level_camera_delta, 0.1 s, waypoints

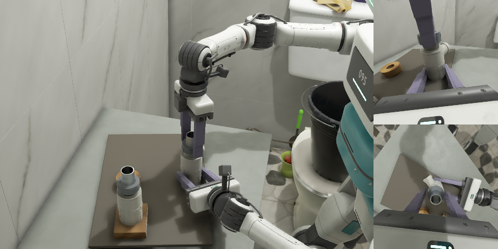R 26 723 922, 0 100 1, 41 1 -91, 64. L 26 825 922, -38 31 87, 92 0 40, 54. Base. Camera 852, 1 58 81, 100 -2 0

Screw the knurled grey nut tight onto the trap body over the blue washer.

R500500500500469500479 L500500499498500500490 B501500500
